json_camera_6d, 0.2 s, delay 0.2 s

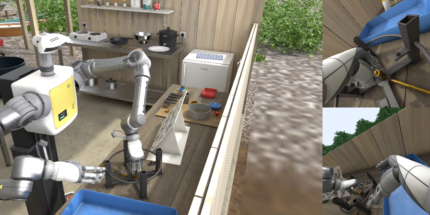R -278 231 1044, 37 10 92, 90 22 -39, 104, tips 9 -10 133, 25 112 135, 7 113 135, -11 113 131. L -133 310 1321, -2 90 44, -38 -42 82, 16, tips 16 -34 134, 27 -67 136, 6 -65 135, -11 -47 60. Base. Camera 933, 3 -89 -45
{"right": {"position": [-0.278, 0.231, 1.044], "rotation": [0.243, -0.970, 0.011, 0.896, 0.220, -0.386], "gripper": 0.104, "thumb": [0.009, -0.010, 0.133], "index": [0.025, 0.112, 0.135], "middle": [0.007, 0.113, 0.135], "ring": [-0.011, 0.113, 0.131]}, "left": {"position": [-0.133, 0.310, 1.321], "rotation": [-0.923, 0.152, -0.354, -0.384, -0.418, 0.823], "gripper": 0.016, "thumb": [0.016, -0.034, 0.134], "index": [0.027, -0.067, 0.136], "middle": [0.006, -0.065, 0.135], "ring": [-0.011, -0.047, 0.060]}, "base": [0.000, 0.000, 0.000]}

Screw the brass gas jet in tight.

{"right": {"position": [-0.278, 0.231, 1.044], "rotation": [0.243, -0.970, 0.012, 0.896, 0.219, -0.386], "gripper": 0.104, "thumb": [0.009, -0.010, 0.133], "index": [0.025, 0.112, 0.135], "middle": [0.007, 0.113, 0.135], "ring": [-0.011, 0.113, 0.131]}, "left": {"position": [-0.133, 0.310, 1.321], "rotation": [-0.565, 0.355, -0.745, -0.825, -0.280, 0.492], "gripper": 0.029, "thumb": [0.015, -0.027, 0.134], "index": [0.025, -0.073, 0.136], "middle": [0.007, -0.074, 0.135], "ring": [-0.011, -0.044, 0.066]}, "base": [0.000, 0.000, 0.000]}
